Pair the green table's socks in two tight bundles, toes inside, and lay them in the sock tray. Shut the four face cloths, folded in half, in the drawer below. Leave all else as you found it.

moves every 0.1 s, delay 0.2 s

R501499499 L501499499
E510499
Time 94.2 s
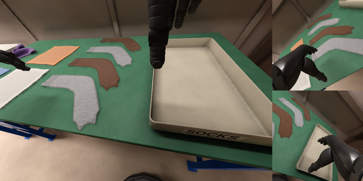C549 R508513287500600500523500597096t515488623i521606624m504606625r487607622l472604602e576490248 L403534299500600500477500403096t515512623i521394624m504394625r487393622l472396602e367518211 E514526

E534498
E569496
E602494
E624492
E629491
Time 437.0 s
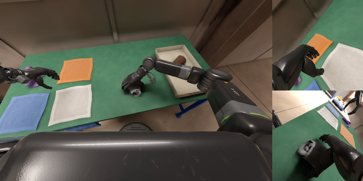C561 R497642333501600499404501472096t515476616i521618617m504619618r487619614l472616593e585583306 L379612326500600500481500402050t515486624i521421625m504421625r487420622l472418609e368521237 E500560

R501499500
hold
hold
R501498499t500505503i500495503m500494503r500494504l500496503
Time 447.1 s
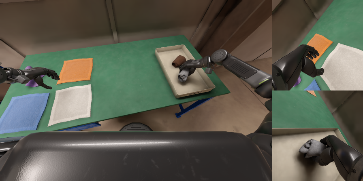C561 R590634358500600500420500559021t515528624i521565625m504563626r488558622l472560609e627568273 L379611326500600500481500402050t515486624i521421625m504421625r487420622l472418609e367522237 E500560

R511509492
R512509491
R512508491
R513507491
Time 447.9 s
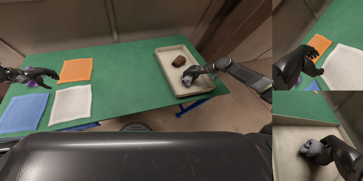C561 R599640352500600500420500559021t515528624i521565625m504563626r488558622l472560609e630568268 L379611326500600500481500402050t515486624i521421625m504421625r487420622l472418609e367522237 E500560

hold
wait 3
Rt500498500i500502500m500503500r500505500l500505500
Rt500493500i500508500m500509500r500509500l499512500
Rt500490500i500511500m500513500r500514500l500515500
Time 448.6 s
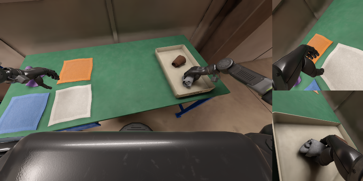C561 R600641351500600500420500559021t515528624i521565625m504563625r488558622l472560610e630568267 L379611326500600500481500402050t515486624i521421625m504421625r487420622l472418609e367522237 E500560

Rt500492500i500510500m500512500r500510500l500512500
R500500500i500507500m499509500r500510500l501508500
Ri501505500m499506500
hold
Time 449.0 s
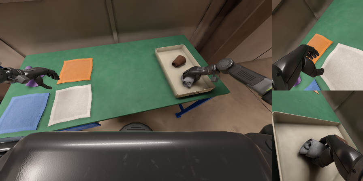C561 R600641351500600500420500559043t515518624i521576625m504575625r487572622l472577610e630568267 L379611326500600500481500402050t515486624i521421625m504421625r487420622l472418609e367522237 E500560

Rt500497500i500504500m500504500r500503500l500502499
Rt500492500i500509500m500510500r500508500l501506500
Ri500509500m500510500l501505500
Ri500507500m500508500l500504500
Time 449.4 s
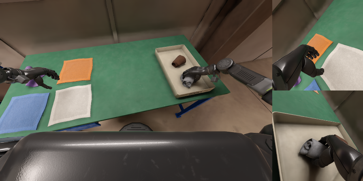C561 R600641351500600500420500559050t515516624i521581625m504581625r487579622l472580609e630568267 L379611326500600500481500402050t515486624i521421625m504421625r487420622l472418609e367522237 E500560

Rt501497500i500504500m500505501r500502500l500503500
Rt501493500i500508499m501509500r500507500l500506499
Rt500490500i500511499m501512500r500510500l500507498
Ri500510499m500511499l500507498
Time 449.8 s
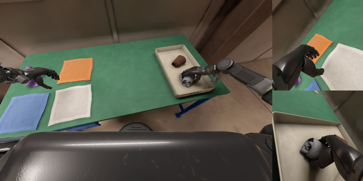C561 R600641351500600500420500559066t515509624i521590625m504590625r487586622l473588609e630568267 L379611326500600500481500402050t515486624i521421625m504421625r487420622l472418609e367522237 E500560

hold
Ri500501500m500502500
Rt500496500i500503500m500503500r500504500l500504498
Rt500491499i500508499m500509500r500508500l500507497
Rt500491499m500509500r500508500
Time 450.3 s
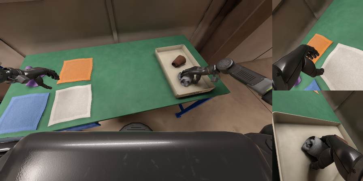C561 R600641351500600500420500559087t515499624i521601624m504602624r487595622l473594607e630568267 L379611326500600500481500402050t515486624i521421625m504421625r487420622l472418609e367522237 E500560

Rm500505500r500506500l499507497
Rt501497500i500498501m500498501r500504500l499505497
Rt501494498i500501499m500501499r500507497l500505497
Rl500506496
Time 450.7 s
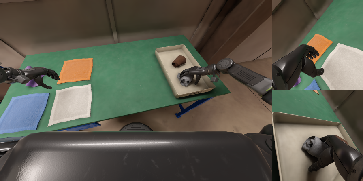C561 R600641351500600500420500559096t515490623i521609623m504610625r487604622l473601604e630568267 L379611326500600500481500402050t515486624i521421625m504421625r487420622l472418609e367522237 E500560

Rt500497498m500502498r500504498
Ri500505498m500500499
hold
Ri500503498
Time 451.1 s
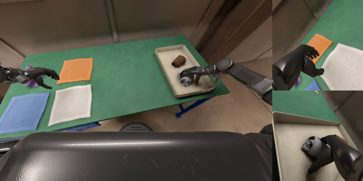C561 R600641351500600500420500559096t515484621i521606624m504611623r487611619l472607600e630568267 L379611326500600500481500402050t515486624i521421625m504421625r487420622l472418609e367522237 E500560

Ri500500499
hold
hold
Ri500503498
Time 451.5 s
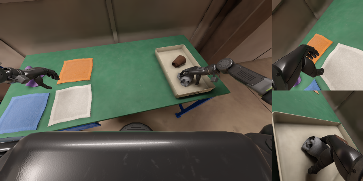C561 R600641351500600500420500559096t515485621i521608623m504610623r487611619l472608599e630568267 L379611326500600500481500402050t515486624i521421625m504421625r487420622l472418609e367522237 E500560

hold
R501495500
R501489500
R500481500
R500477500
R500473500
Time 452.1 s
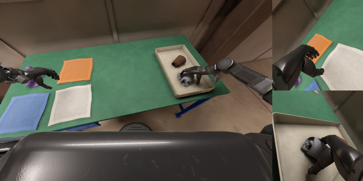C561 R600640351500600500420500559096t515484621i521606624m504610623r487611619l472608599e630568266 L379611326500600500481500402050t515486624i521421625m504421625r487420622l472418609e367522237 E500560

R501474500
R499473500
R500474500
R500473500
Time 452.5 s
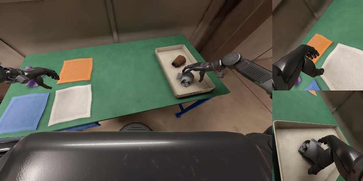C561 R600630351500600500420500559096t515484621i521606624m504610623r487611619l472608599e632564265 L379611326500600500481500402050t515486624i521421625m504421625r487420622l472418609e367522237 E500560

R500474501
R500478500
R500483500
R501491500
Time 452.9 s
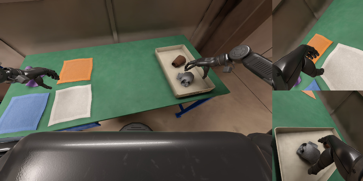C561 R600621351500600500420500559096t515484621i521606624m504610623r487611619l472608599e633561264 L379611326500600500481500402050t515486624i521421625m504421625r487420622l472418609e367522237 E500560

hold
hold
hold
hold
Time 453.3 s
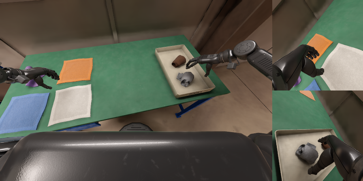C561 R600616351500600500420500559096t515484621i521606624m504610623r487611619l472608599e633560263 L379611326500600500481500402050t515486624i521421625m504421625r487420622l472418609e367522237 E500560

hold
R499499500
R499499501
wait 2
R500500500
hold
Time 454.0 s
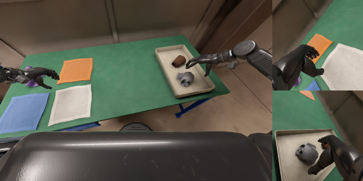C561 R600616351500600500420500559096t515484621i521606624m504610623r487611619l472608599e633560264 L379611326500600500481500402050t515486624i521421625m504421625r487420622l472418609e367522237 E500560

Ri500506497
Ri500505498
Rt500501501i500503499m500499501r500499501
Rt500503502i501500500m500497502r500498501l500499501
Rt500504502i500498501m500497502r500496502l500497502
Rm500497501l500496503
hold
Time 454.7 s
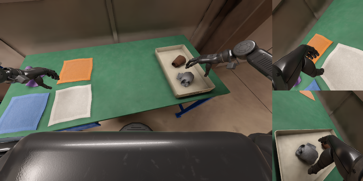C561 R600616351500600500420500559096t515485622i521608623m504609624r487610620l472608599e633560264 L379611326500600500481500402050t515486624i521421625m504421625r487420622l472418609e367522237 E500560

hold
hold
R502499498499500498500t500508501i500497501m500496500r500497500l500498501
R504499496497500495500t500513501i500492501m500491500r500491500l500494503
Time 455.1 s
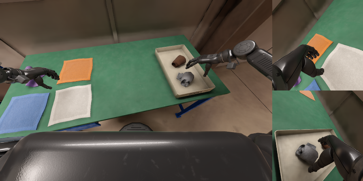C561 R600616351500600500420500559096t515488623i521606624m504606625r487607621l472604602e633560264 L379611326500600500481500402050t515486624i521421625m504421625r487420622l472418609e367522237 E500560

R506500493494499491500t500515501i500489501m500487500r500488500l500492504e499495505
R507500492493498489500t500513500i500487500m500487500r500488500e499493505
R507500492492498488500t500513500i500488500m500487500r500488500l500495502
R507501492492498488500t500513500i500488500m500488500r500488500l500493503
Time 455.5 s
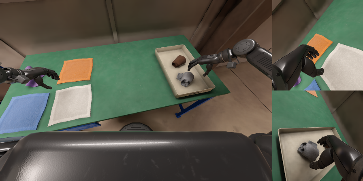C561 R602617349508600495420509559078t515503624i521595625m504595625r487596621l472597606e633560264 L379611326500600500481500402050t515486624i521421625m504421625r487420622l472418609e367522237 E500560

R506502493491498488500t500507500i500488500m500488500r500488500l500488502
R505502493491498488500t500504500i500489500m500490500r500488500l501485502
R504502495491498488500t500502500i500495500m500495500r500495500l500488500
R503503496492498487500t500502500i500497500m500497500r500496500l500496500
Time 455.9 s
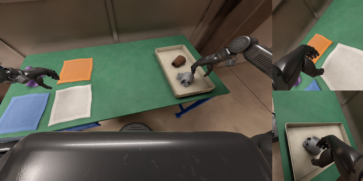C561 R605617345523596485421528555049t515516624i521579625m504579625r487581621l472585609e632558267 L379611326500600500481500402050t515486624i521421625m504421625r487420622l472418609e367522237 E500560

R501503498492498487500t500503500l500498500
R500503498492498488500t500503500i500496500
R500504499494499491500t500501500i501499500
R500506500496499495500t500504500i500498500m500499500
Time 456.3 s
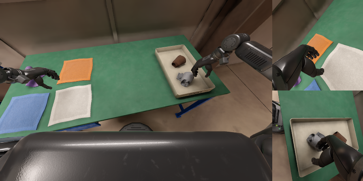C561 R606618344539589475426546548042t515518624i520575625m504575625r487575622l472578609e630559272 L379611326500600500481500402050t515486624i521421625m504421625r487420622l472418609e367522237 E500560

R500510500t499500500i500501500
R499513500
R499517500t500499500
R499518501m500501500
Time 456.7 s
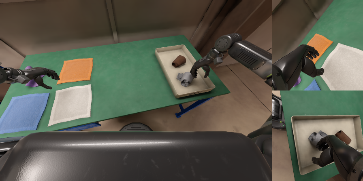C561 R607621343545585472428553545038t515520624i521573625m504574625r487575622l473577609e628559276 L379612326500600500481500402050t515486624i521421625m504421625r487420622l472418609e367522237 E500560

R499516501
R499512501
R499506501
hold
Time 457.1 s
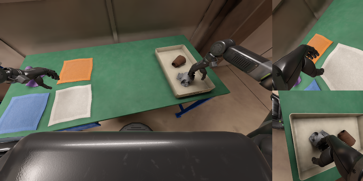C561 R606627344545585471428553545040t515520624i521574625m504575625r487575622l473577609e627562277 L379611326500600500481500402050t515486624i521421625m504421625r487420622l472418609e367522237 E500560

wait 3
R499499501
R497499502
R494498503
R493498504
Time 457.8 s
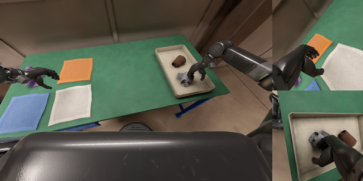C561 R606628344545585472428553545040t515520624i521574625m504575625r487575622l473577609e627562277 L379611326500600500481500402050t515486624i521421625m504421625r487420622l472418609e367522237 E500560

R492498505
R492498505
R492498505
R492499505
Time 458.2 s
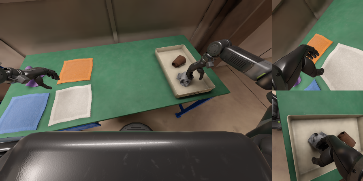C561 R603628345545585472428553545040t515520624i521574625m504575625r487575622l473577609e626563279 L379612326500600500481500402050t515486624i521421625m504421625r487420622l472418609e367522237 E500560

R492499505
R492499505
R492499505
R492499505
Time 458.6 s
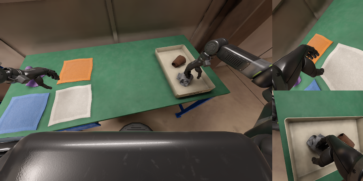C561 R600628347545585472428553545040t515520624i521574625m504575625r487575622l473577609e624563281 L379612326500600500481500402050t515486624i521421625m504421625r487420622l472418609e367522237 E500560

R492500505
R492500505
R493500505
R493499505
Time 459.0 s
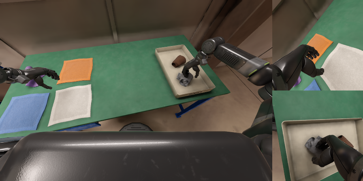C561 R597627349545585472428553545040t515520624i521574625m504575625r487575622l473577609e622564284 L379612326500600500481500402050t515486624i521421625m504421625r487420622l472418609e367522237 E500560

R492500505
R492500504
R494500503
R496500503e497497505
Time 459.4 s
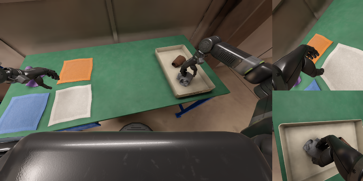C561 R594628351545585472428553545040t515520624i521574625m504575625r487575622l473577609e620564286 L379612326500600500481500402050t515486624i521421625m504421625r487420622l472418609e367522237 E500560

hold
hold
hold
hold
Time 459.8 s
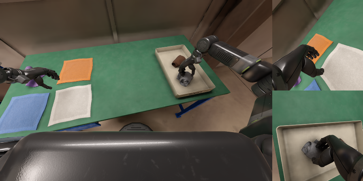C561 R592628352545585471428553545040t515520624i521574625m504575625r487575622l473577609e619564288 L379612326500600500481500402050t515486624i521421625m504421625r487420622l472418609e367522237 E500560

hold
hold
R501499499
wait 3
R502498498
R505496497
R508494495
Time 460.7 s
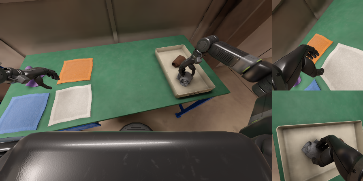C561 R592628352545585472428553545040t515520624i521574625m504575625r487575622l473577609e619564288 L379612326500600500481500402050t515486624i521421625m504421625r487420622l472418609e367522237 E500560

R511494494
R512494492
R513495492
R513497492
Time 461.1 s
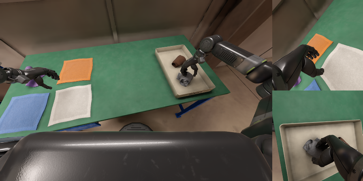C561 R595626350545585472428553545040t515520624i521574625m504575625r487575622l473577609e621563286 L379612326500600500481500402050t515486624i521421625m504421625r487420622l472418609e367522237 E500560

R513499492
R513501492
R514501492
R514502491
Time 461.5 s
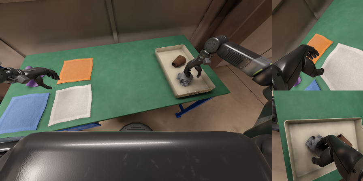C561 R600625347545585472428553545040t515520624i521574625m504575625r487575622l473577609e624562282 L379612326500600500481500402050t515486624i521421625m504421625r487420622l472418609e367522237 E500560

R514502491
R512503493
R510504495
R507507496
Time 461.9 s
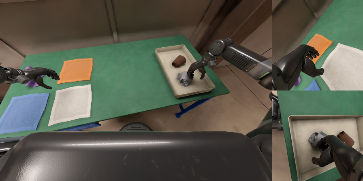C561 R605626344545585472428553545040t515520624i521574625m504575625r487575622l473577609e626562278 L379611326500600500481500402050t515486624i521421625m504421625r487420622l472418609e367522237 E500560

R505511496
R504513497
R503514498
R499510502
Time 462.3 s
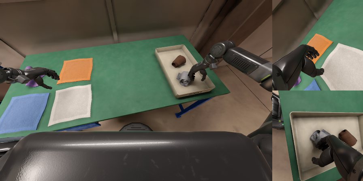C561 R607629343545585472428553545040t515520624i521574625m504575625r487575622l473577609e627562276 L379611326500600500481500402050t515486624i521421625m504421625r487420622l472418609e367522237 E500560

R494507504
R491503506
R491502505501500500500
hold
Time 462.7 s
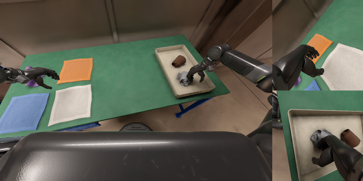C561 R606633343545585472428553545040t515520624i521574625m504575625r487575622l473577609e627564277 L379611326500600500481500402050t515486624i521421625m504421625r487420622l472418609e367522237 E500560

R498500501
hold
hold
Rm499500501
hold
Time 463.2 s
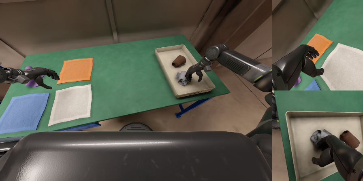C561 R604633344545585472428553546040t515520624i521574625m504575625r487575622l473577609e626564278 L379611326500600500481500402050t515486624i521421625m504421625r487420622l472418609e367522237 E500560

R499499501
R498499502
R495498504
R494498505
R492498505499500500500m501500500
R493499505
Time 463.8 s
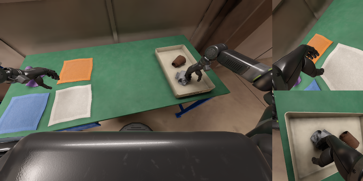C561 R603633345545585472428553546040t515520624i521574625m503574626r487575622l473577609e625564279 L379611326500600500481500402050t515486624i521421625m504421625r487420622l472418609e367522237 E500560

R493499505
R493499505
R493498504
R493498504
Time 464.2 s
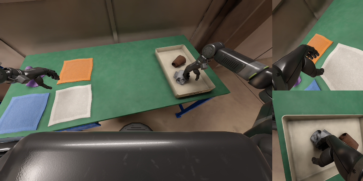C561 R600633347545585471428553545040t515520624i521574625m504574626r487575622l473577609e624565281 L379612326500600500481500402050t515486624i521421625m504421625r487420622l472418609e367522237 E500560

R493499505
R492499505
R492499505
R493499505
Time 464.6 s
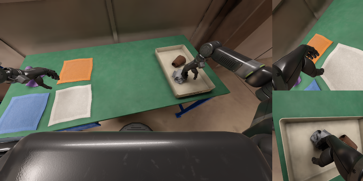C561 R597632349545585472428553545040t515520624i521574625m504574626r487575622l473577609e622565284 L379611326500600500481500402050t515486624i521421625m504421625r487420622l472418609e367522237 E500560

R493499505
R493499504e496497506
R494499503
R496500502
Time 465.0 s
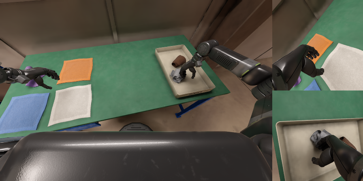C561 R595632351545585471428553545040t515520624i521574625m504574626r487575622l473577609e620566286 L379612326500600500481500402050t515486624i521421625m504421625r487420622l472418609e367522237 E500560

R498500501
hold
R500499500
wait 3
R503494498501501502500t500497500i500502500m500502499r500502500l500502500
